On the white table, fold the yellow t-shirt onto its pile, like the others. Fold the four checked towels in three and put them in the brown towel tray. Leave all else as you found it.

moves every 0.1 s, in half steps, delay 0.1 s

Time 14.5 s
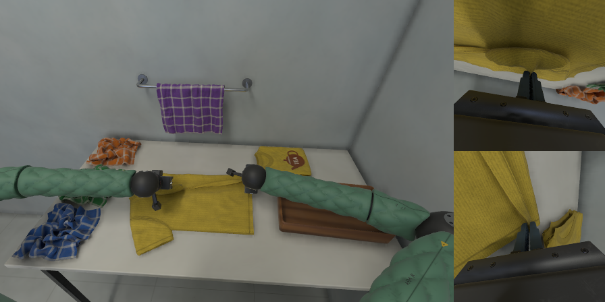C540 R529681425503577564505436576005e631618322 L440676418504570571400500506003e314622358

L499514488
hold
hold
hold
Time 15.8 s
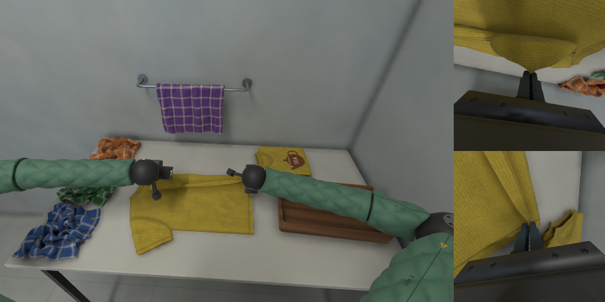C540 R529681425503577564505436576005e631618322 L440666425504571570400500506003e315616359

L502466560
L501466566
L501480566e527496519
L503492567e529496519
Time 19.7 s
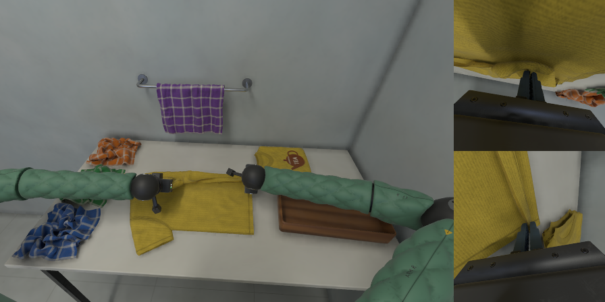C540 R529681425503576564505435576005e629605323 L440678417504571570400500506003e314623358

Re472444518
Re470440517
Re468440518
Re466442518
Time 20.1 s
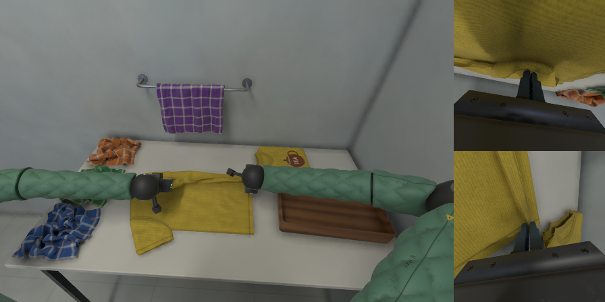C540 R529681425503576564505436576005e625592325 L440678417504571570400500506003e314623358

Re463442519
Re461442518
Re456440520
Re454440519
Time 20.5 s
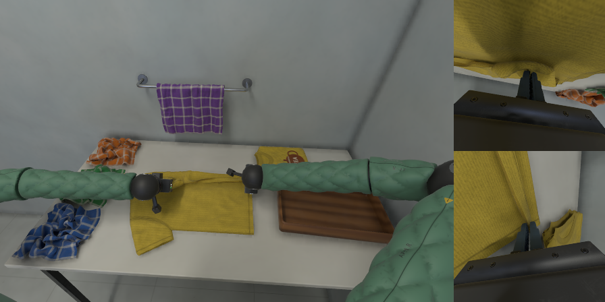C540 R529681425503576564505435576005e619579327 L440678417504571570400500506003e314623358

Re450440519
Re447442520
R501496498e452452518
hold
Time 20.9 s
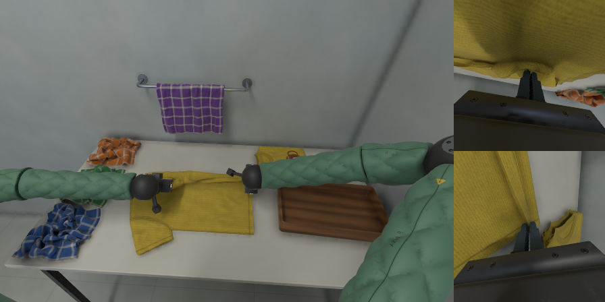C540 R529681425503576564505436576005e610565328 L440678417504571570400500506003e314623358

hold
hold
hold
hold
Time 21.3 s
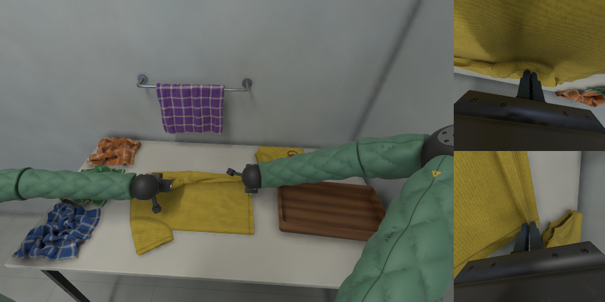C540 R529681425503577564505436576005e608562329 L440678417504571570400500506003e314623358

hold
Re498512510 L501500494500500500510
R500496496501500498517e505520509 L500502489502500501526
R500492489e512524503 L500502485
R498488484498500499518e513520499 L499500482499500502505
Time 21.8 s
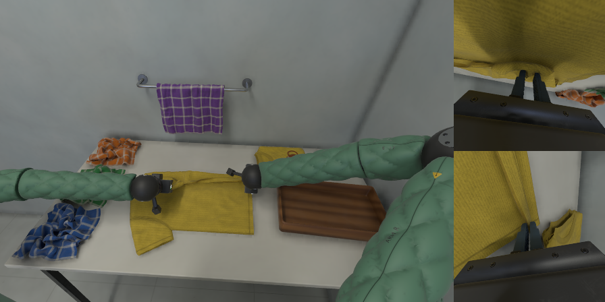C540 R529681425504577564505436576005e609563329 L440679416504571571400500506028e314623358

R498488479494500499500e509512500 L497494477493500501500
R497488477487500501500e505504498 L499488473489500500500
R499490473487500501500e505506498 L498486471487500499500
R499492473487500501500e507510499 L498486471488500501503
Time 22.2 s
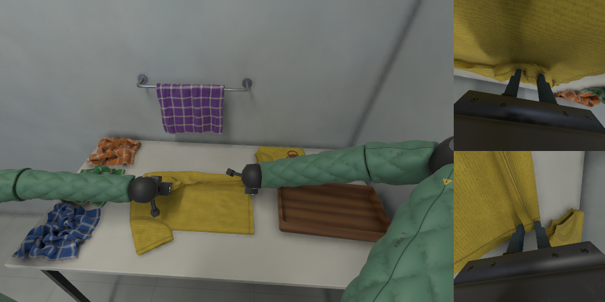C540 R529679421504580560504440580023e613565326 L440678412504573568400500506033e314622358

R498492475488500501500e506512501 L499484473490500502500
R498492475488500501503e506514501 L499484473489500500500
R498488475487500501500e507512499 L498480475489500500500
R497482477485500500505e504510500 L497478477488500501500
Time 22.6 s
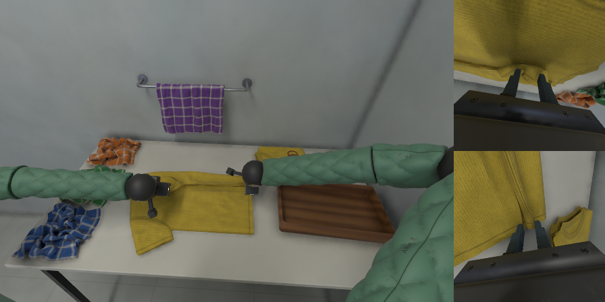C540 R528678416503585553505447585023e616567323 L439676406503579562400500506036e313620357

R498478479487500501500e504508500 L499476478488500501500
R500476480487500501500e507512499 L498476479489500500500
R498472479488500501500e512522499 L500474480489500500500
R497474481489500500503e517534501 L499474482489500500500
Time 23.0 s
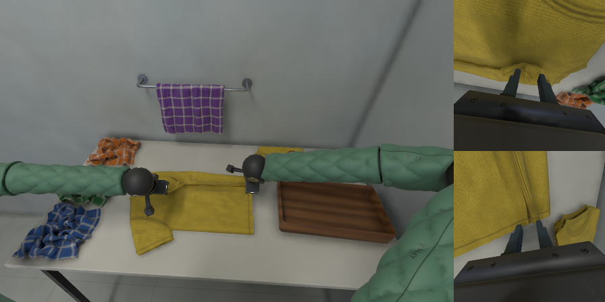C540 R528674412503590544505456590028e618568321 L439671402503583555400500506036e313616357

R499472482489500500500e519538502 L499472482491500500500
R501474483489500500500e516538503 L498474484491500500500
R499478487493500501500e509530504 L499480487493500501500
R498484490496500500500e506524505 L500486491496500500500
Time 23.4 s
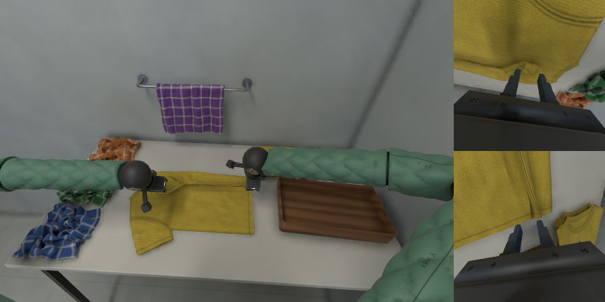C540 R528668408503593536505463593031e623574319 L439666399503587549400500506036e313613356

Re500516509 L498490495
hold
L499498497
hold
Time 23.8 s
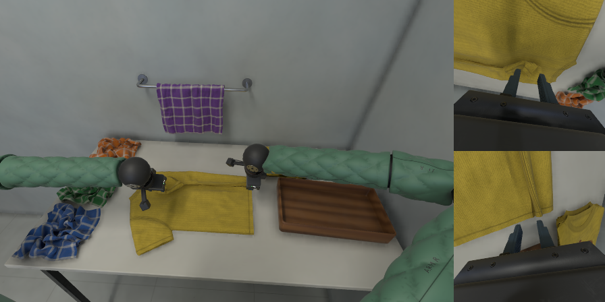C540 R528667407502594535505465594031e625577318 L439664398503588547400500506036e312612356

hold
hold
B499504500
B495515500
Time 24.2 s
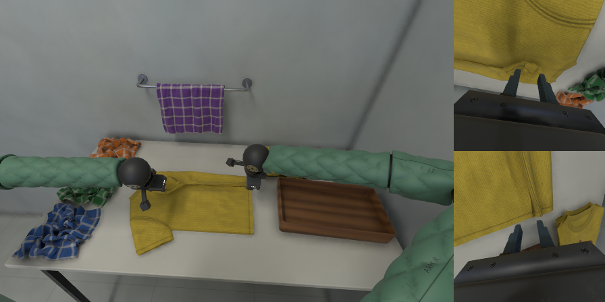C540 R528667407502594535505465594031e625577318 L439664397503588547400500506036e313612356

B490529500
B486541500
B483549500
B483549500
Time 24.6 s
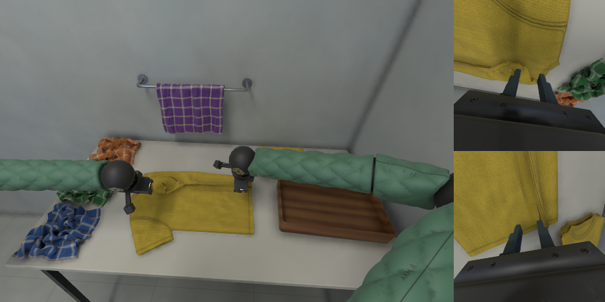C540 R514667403502594535505465594031e613577315 L425664394503588547400500506036e300612352

B486543500
B490531500
B495516500
R509500500499500502500
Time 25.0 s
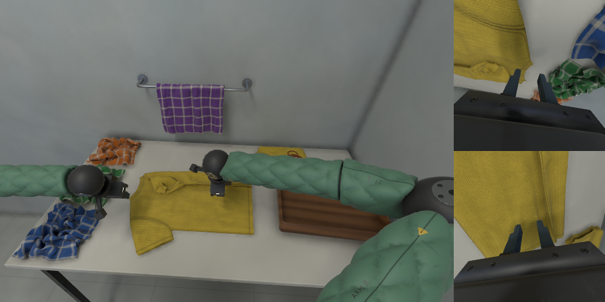C540 R497666399503594535505465594031e595577310 L408664389503588547400500506036e283612348

R507500499
hold
hold
hold
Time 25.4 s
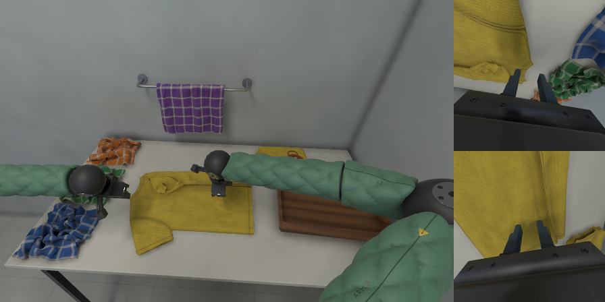C540 R498667399502594534506466594031e594577310 L409664389503588547400500506036e282612348

hold
hold
R501498498
hold
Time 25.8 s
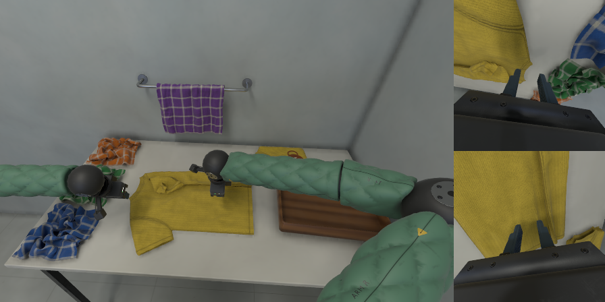C540 R497667399502594534506466594031e594577310 L408664389503588547400500506036e282612348

hold
R502496495 L502498495499504502500
R506496492498500499500 L506498492498508504500
R511498485496500500500 L510496487496514505500
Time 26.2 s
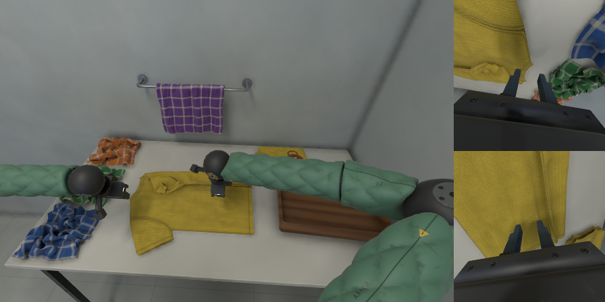C540 R498667398502594534506466594031e595577309 L409665389503588547400499508036e282612348

R514498482496500500500e513524495 L514496484495518506500
R521498479493500501500 L519498478492524508500
R524498476493500501500 L522500475491528509500
R525498474492500499500 L523498473491530511500
